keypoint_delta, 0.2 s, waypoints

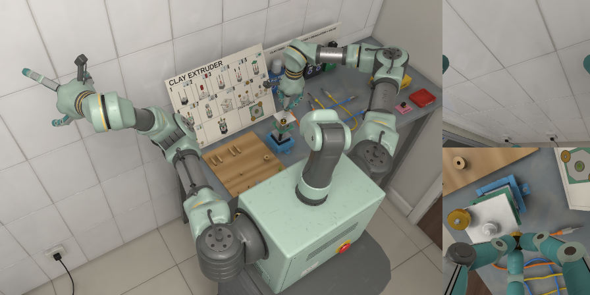R 256 1057 1041, 0 100 0, 36 0 93, 7, tips 0 -10 146, 11 6 147, -11 5 147. L -394 693 728, -69 35 63, 68 2 74, 142, tips 0 82 147, 71 -41 147, -71 -41 147. Base. Camera 1236, 1 78 62, 100 -1 0

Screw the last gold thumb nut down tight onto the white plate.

R501510499497501510505501488t500511494i484491490m517491489 L500500500 B500500500
